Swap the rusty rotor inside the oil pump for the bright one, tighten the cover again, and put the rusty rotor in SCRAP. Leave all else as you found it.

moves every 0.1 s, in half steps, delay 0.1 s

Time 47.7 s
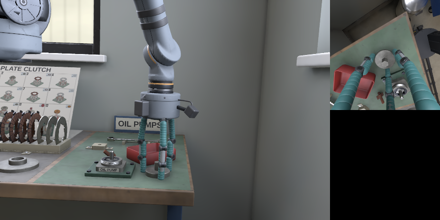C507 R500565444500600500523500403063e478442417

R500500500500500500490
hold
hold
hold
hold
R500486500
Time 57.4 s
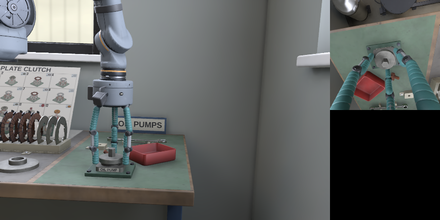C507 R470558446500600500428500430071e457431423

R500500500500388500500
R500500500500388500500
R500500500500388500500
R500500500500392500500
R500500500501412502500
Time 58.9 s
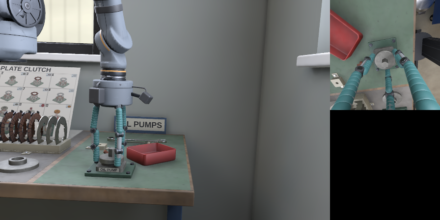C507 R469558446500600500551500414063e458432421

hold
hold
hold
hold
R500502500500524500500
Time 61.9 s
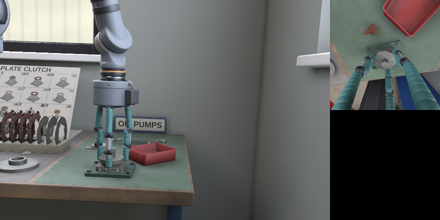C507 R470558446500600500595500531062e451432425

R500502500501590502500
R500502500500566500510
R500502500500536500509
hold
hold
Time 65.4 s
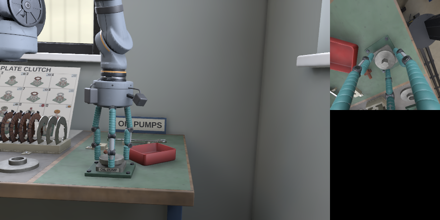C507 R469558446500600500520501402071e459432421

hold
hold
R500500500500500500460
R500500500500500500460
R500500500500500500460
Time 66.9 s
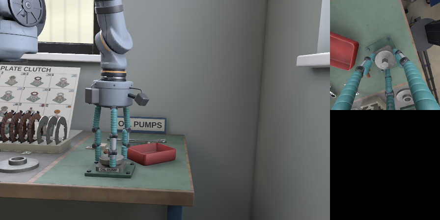C507 R469558446500600500518501402062e459432421

R500500500500596500500
R500500500498606501500
R500500500498608501500
R500500500498608501500
R500500500498606501500
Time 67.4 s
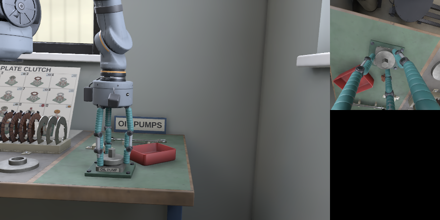C507 R469558446500600501433501426062e458431423

R500500500498606501500
R500500500498608501500
R500500500498608501500
R500500500498608501500
R500500500499608503500
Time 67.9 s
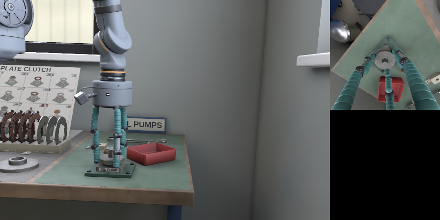C507 R469558446501600501401501516062e456431424

R500500500499608503500
R500500500499606503500
R500500500499608503500
R500500500499608503500
R500500500501608502500
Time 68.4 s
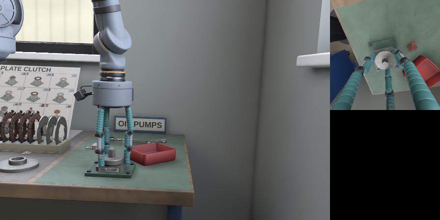C507 R469559446501600500469500595062e454431425

R500502500501608502500
R500502500501608502500
R500500500501606502500
R500502500501608502500
R500502500501608502500
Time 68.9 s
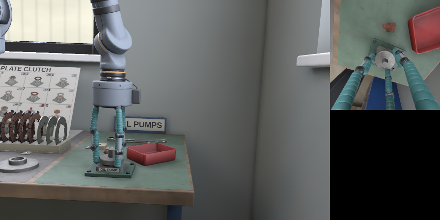C507 R469559446501600500564500577062e452432425

R500502500501606502500
R500502500501596502500
R500502500500586500500
R500500500500574500500
R500500500502562499500
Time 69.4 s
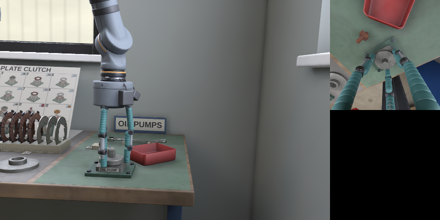C507 R469559446500600500600500506062e450433425

R500500500502546499500
R500500500500534500500
R500500500500528500500
hold
hold
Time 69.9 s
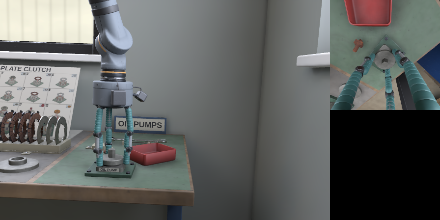C507 R469559446500600500599500484062e449433425

R500500500500508500510
hold
hold
hold
R500498500
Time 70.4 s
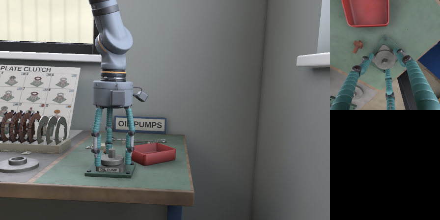C507 R470559446500600500598500481072e449433425

R500484500
R500466500502492499460
R499446503501466497460
R495438504500438496460
R491450508499420492461
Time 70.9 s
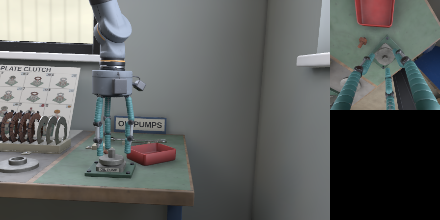C507 R469548446502600501600498505058e445426420

R490468511498410490500
R488484512496406486500
R486494513495404483500
R482502514492404482500
R483504516489404481500
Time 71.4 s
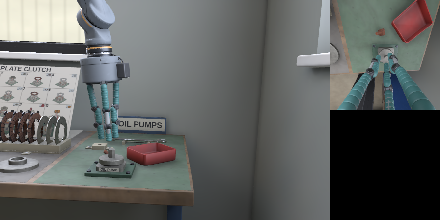C507 R465544450514599503559489580027e436422420

R486504517484404479500
R486502517482406477500
R485502515480408478500e465502515
R484504513477408477500e468504516
R485504515474408476500e464508518
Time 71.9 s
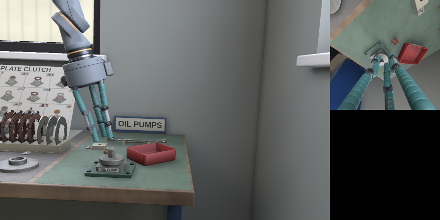C507 R461545454530595506474502597027e427423424

R486504517470408476500e460510519
R484502518467410475500
R486502517466412476500
R485502515463412475500
R485502515460414474500
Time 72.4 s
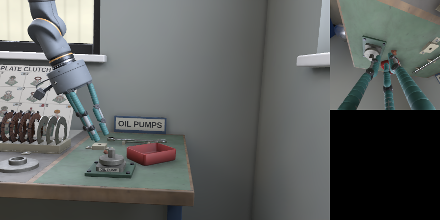C507 R457546458543590509419534548027e419425428

R483502516458416473500
R483504516453418472500
R485504515451420473500
R485504515449420472500
R487506516446422471500
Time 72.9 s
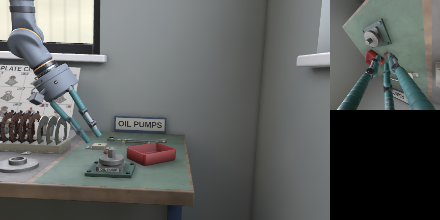C507 R453547462558581512431556454027e407431436

R490510517446424471500
R502520519447432473500
R512528519453444477500
R522532515471466484500
R523528508489486494500
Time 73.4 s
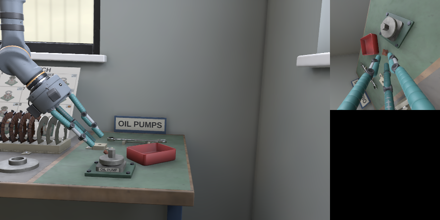C507 R454553467568572514482535408027e403442444

R516516502
hold
hold
hold
R510514502
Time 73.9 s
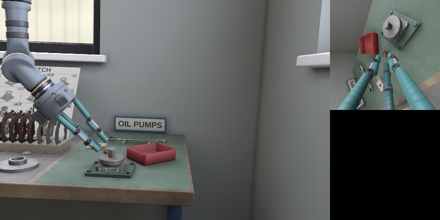C507 R456555467568572515483534408027e405443446

R519526503500498500497
R525530502
R521526504502498499500
R514516503
R503504503500498500500
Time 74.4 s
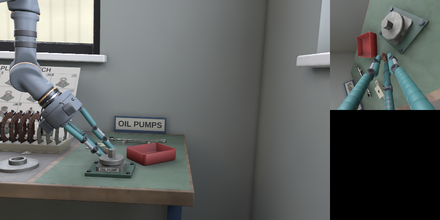C507 R461561468568572516484535408024e409449449

hold
R500500500500500500476
hold
R500500500
hold
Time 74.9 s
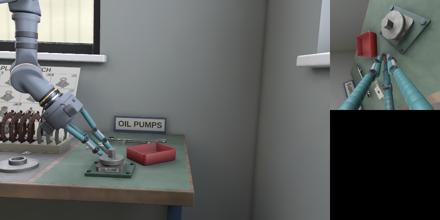C507 R461561468568572516485535408011e410450449

hold
hold
hold
hold
hold
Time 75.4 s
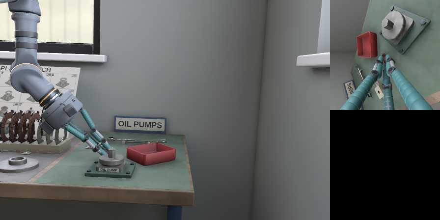C507 R461561468568571516485535408010e409450449

hold
R500484500
R500466500
R509440501501500502500
R523426503499498503500
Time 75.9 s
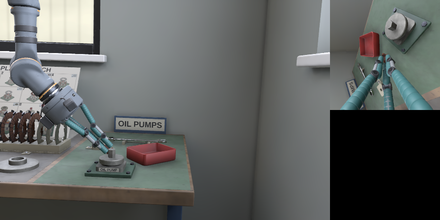C507 R461556468568572516485535407009e409446447

R555442511498492505500
R585474520497488508500
R601496528496484511500
R602504530498484510500
R596504526499484509500
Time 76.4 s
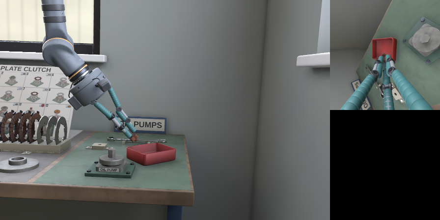C507 R482547474560578521493531405009e431435437

R586502524499484507500
R567502519498488505500
R545502513500492504500
R520500507
hold
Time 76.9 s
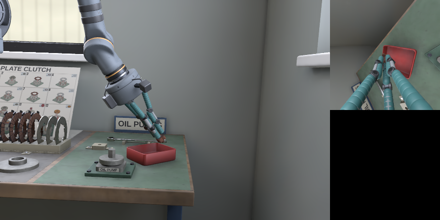C507 R498548478553581525500530404009e445436434

hold
R500500500
hold
hold
hold
R500500500
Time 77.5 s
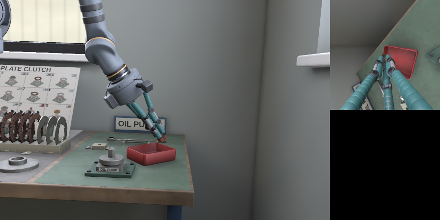C507 R498547478554581525500530405009e445436434

hold
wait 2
R495516498
R490532498
R487540499
R487542499500498500500
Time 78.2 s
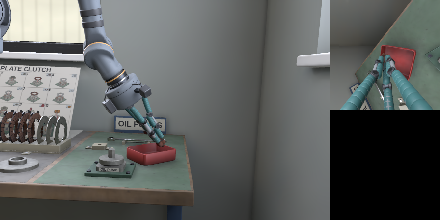C507 R497553477554580525500530405009e445440437

R490536498
R497526499500500500515
R500512500
hold
hold
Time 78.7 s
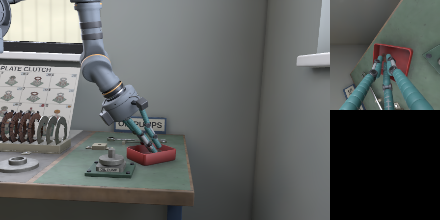C507 R495559477554580525500530405023e446444439

hold
hold
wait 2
R494490496
R485476491500500500540
R472458486500500500540
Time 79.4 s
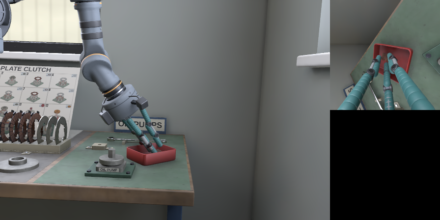C507 R495558477554581525500530405025e445444439

R462442482500500500540
R459430481500500500540
R461422480500500500540
R466424482498500501540
R470430485498502501535
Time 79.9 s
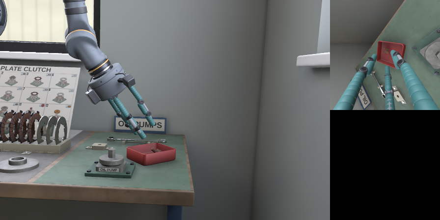C507 R485540472553580526501530405060e434426428

R478448490
R487466495
R495484498
hold
hold
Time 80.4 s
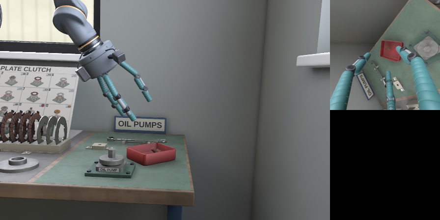C507 R481529470554581525500530405090e429420421

hold
hold
hold
hold
hold
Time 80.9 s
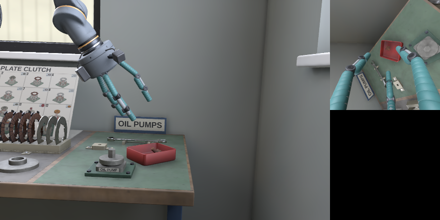C507 R481529470554581525500530405090e429420422

hold
hold
hold
hold
hold
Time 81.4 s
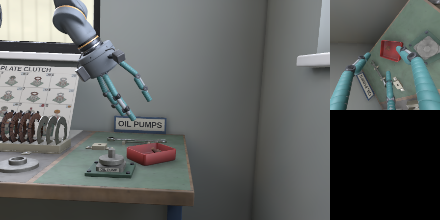C507 R481529470554581525500530405090e429420422

done
